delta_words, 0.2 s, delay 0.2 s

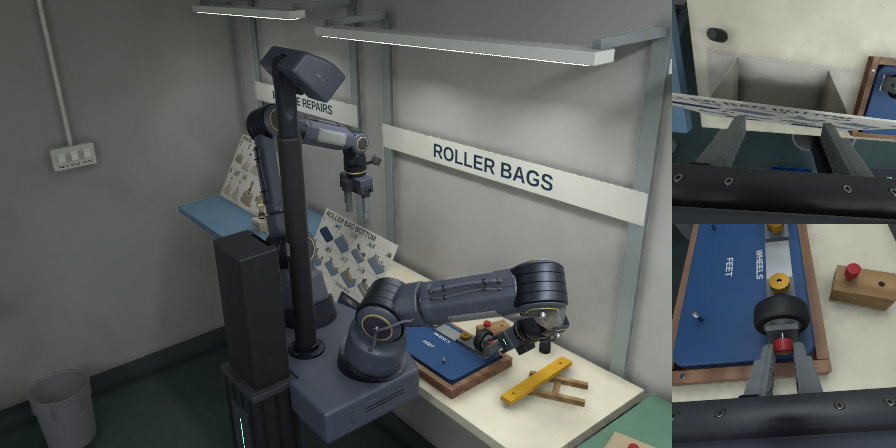R 361 949 1405, -40 72 57, 82 0 57, 18. L 27 732 1849, 1 100 0, 57 0 -82, 77. Base. Camera 1030, -2 38 92, 100 6 0

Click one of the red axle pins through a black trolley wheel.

R left 15 down 3 away 20 tipaway 0 close 9 L away 1 tipaway 0 B500500500
